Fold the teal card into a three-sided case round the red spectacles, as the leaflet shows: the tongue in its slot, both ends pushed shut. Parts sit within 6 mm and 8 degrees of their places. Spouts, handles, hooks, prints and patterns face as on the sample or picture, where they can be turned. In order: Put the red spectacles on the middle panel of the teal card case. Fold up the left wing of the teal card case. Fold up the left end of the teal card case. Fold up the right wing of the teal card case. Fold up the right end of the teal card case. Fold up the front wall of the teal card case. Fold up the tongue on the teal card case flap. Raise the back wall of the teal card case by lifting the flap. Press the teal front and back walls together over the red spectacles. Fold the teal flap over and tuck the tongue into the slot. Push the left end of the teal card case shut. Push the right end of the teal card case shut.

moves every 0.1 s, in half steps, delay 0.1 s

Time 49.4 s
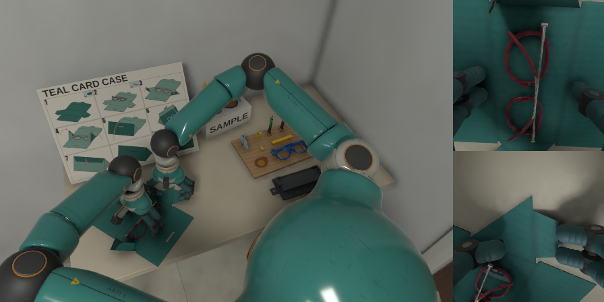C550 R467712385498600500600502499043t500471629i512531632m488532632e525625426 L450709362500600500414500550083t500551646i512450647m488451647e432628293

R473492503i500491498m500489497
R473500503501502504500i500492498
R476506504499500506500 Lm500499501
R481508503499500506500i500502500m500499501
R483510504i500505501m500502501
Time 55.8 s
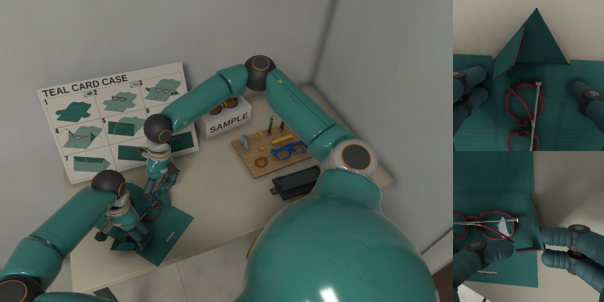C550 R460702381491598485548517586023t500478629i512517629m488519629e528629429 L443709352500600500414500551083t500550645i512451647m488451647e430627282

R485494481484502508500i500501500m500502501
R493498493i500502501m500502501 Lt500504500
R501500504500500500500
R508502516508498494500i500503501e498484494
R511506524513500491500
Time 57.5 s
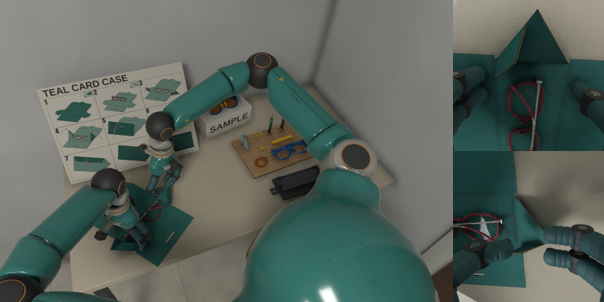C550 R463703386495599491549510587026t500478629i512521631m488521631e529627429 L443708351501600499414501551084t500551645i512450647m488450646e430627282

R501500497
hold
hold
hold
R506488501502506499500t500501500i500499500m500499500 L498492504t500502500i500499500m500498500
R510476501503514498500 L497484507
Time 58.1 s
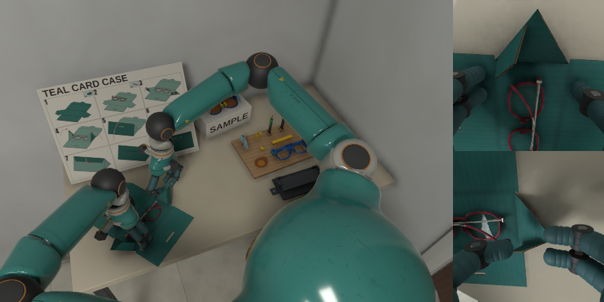C550 R464703386495600491550510586026t500478629i512521631m488521631e529626429 L443708351501600499414501551084t500551645i512450647m488450646e430627282

R514472496503526498500 L498476511
R516478487503538498500 L498476516i500499500
R518488481501548497500 L491480518
R519494475499554498500 L482488519
R521500469500558500500e501476490 L474496519502500499500
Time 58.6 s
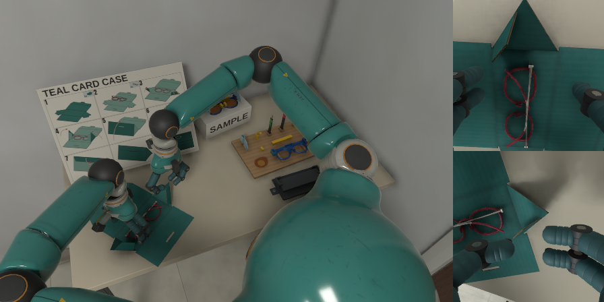C550 R467697384495600495571507570024t500479629i512520631m488520630e530622428 L442702355501600499414501551087t500553645i512449647m488448646e431625283

R522504464500558500500e496476486 L470500520
R522510461500558500500e493480486 L466500518
R521514459498558501500e488482482 L467500519503500501500
R523518456498560501500 L467500519
R523518456499558498500 L469500518
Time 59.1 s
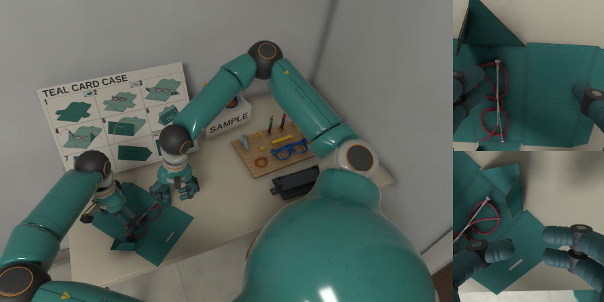C550 R473699374491600499597509524024t500479629i512520631m488520630e529616425 L434702360501600500414501551087t500553645i512449647m488448646e431627287

R523522458499558498500 L472504516502500499500
R520526458500558500500 L477506513
R516532463500556500500 L483510504
R512538471498550501500 L489514498
R506542479498538501500 L494518494
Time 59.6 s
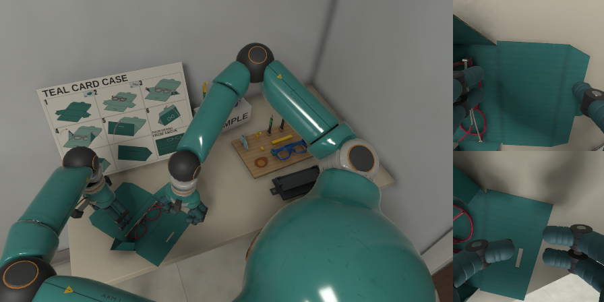C550 R479706363491600504594510467024t500479629i512520631m488520630e521615416 L427703363502600501414501551087t500553645i512449647m488448646e431629289

R501540487500526500500 L497518495
R498534494500514500500 L496518493
R501526497500506500500 L497514495
L499508498
R500506500
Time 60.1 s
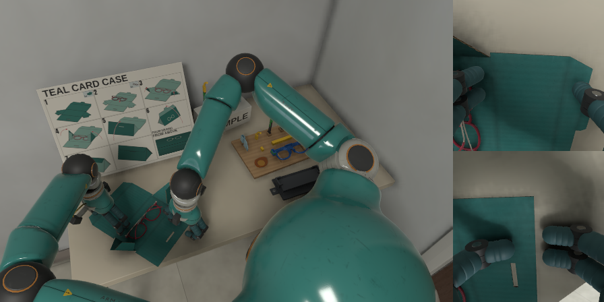C550 R479714360491599506587510451023t500479629i512519629m488519630e517618413 L426707362502600502414501551087t500553645i512449647m488448646e430631288

R498506501
L500500500
R498506501500500500500i500502502m500502502 L500502500
R495502503499500498500 L499510498e502498503
R493500504498500497500i500502503e501500502 L499518498
R492500506e501494497 L499522498
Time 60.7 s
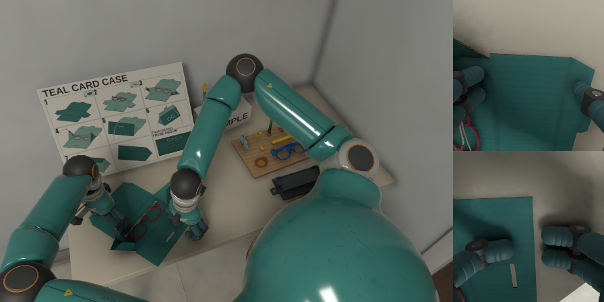C550 R479714360493600505587509451023t500479629i512520630m488520630e517619414 L426709362502600502414501551087t500553645i512449647m488448646e430631289

R490502507i500501502m500501501e500500500 L499528498
R485502510e501506504 L499530498
R480502513m500499500e502506506
R483502511e501500502
R488500508m500498499 Lm500501501
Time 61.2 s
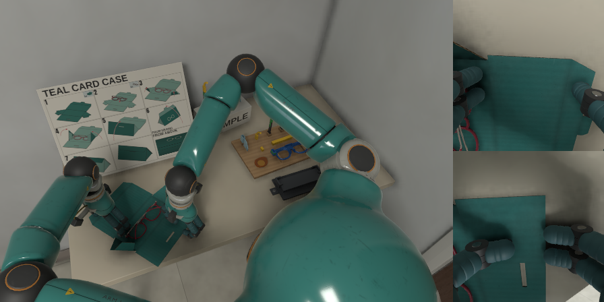C550 R477714361493600504587508451025t500479629i512522631m488522632e517619414 L426709362501600502414500551087t500552645i512448646m488448646e430631289

R488496508i500498500 Lt500501501
R490490507i500497499m500496498
R490480507
R487474506498498501500i500495498m500494497 Li500501502
R482468509499498498500i500494498m500493497 Lt500502501
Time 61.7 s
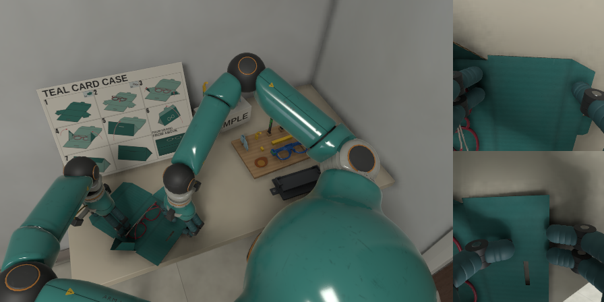C550 R476712362493600504587508451027t500479629i512524632m488524632e518618414 L426709362501600502414500550087t500552645i512448646m488448646e430631289

R479464512499500498500i500493497 Li500502502
R474460515m500492496
R467460519i500492497m500491496 Li500501501m500501500
R458462523
R453470527i500494498m500492498
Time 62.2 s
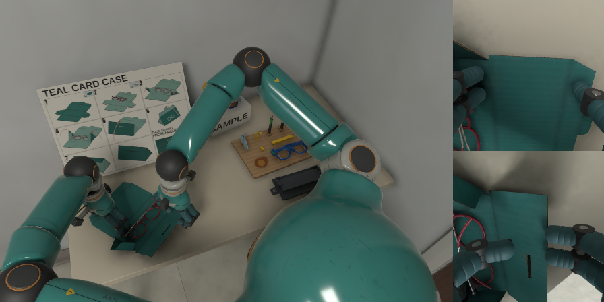C550 R472701364495600504587506451024t500479629i512520630m488521629e520614415 L426709362501600502414500550087t500553646i512449647m488449647e430631289

R450480529
R446490531m500497501 Lt500501500
R448500530498500497500i500500501
R450510529496500493500i500504501m500502502 Lt500502500
R455520526494498492500i500504501m500503503 Lt500502500
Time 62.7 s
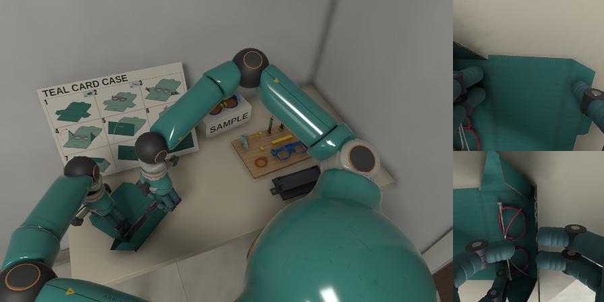C550 R461697371495600503587506451018t500479629i512515629m488514627e519616415 L426709362501600502414500550087t500552646i512448646m488448647e430631289

R461524521496498493500i500504501m500505504
Rm500506505
R498504501499500498500m500508506
R518486491m500507503e511478502 Lm500501500
R533476481
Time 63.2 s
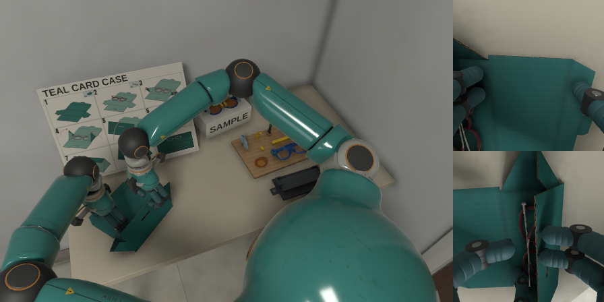C550 R455700374500600500587500451023t500479629i512520630m488518631e515622413 L426709362501600502414500550087t500552645i512448646m488448647e430631289

R545482474m500502500 Lt500503500
R550494471m500499499
R549506472m500498498
R542514477 L499526498
R523512487 L499508498
